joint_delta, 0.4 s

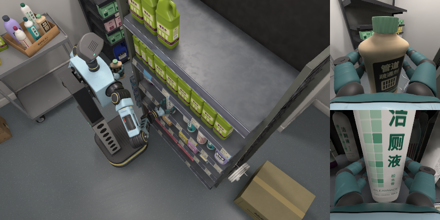R joints -39 64 -25 120 92 60 42, 388 -324 100, 100 -6 -1, -6 -100 0, 65, tips 18 -40 131, 19 41 131, -19 41 131, -19 -40 131. L joints -41 10 -46 119 67 90 7, 264 197 136, 72 70 0, 70 -72 0, 79, tips 19 48 131, 19 -47 131, -19 -47 131, -19 47 131. Torso joints 731. Base. Camera -176 -1018 1655, 28 39 -88, 77 -63 -3

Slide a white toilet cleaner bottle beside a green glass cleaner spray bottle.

R654331415486505376337485t500525495i500461490m500462490r500537491 L499500499501499500499485t500473497i500539494m499539495r499463494 B500500500
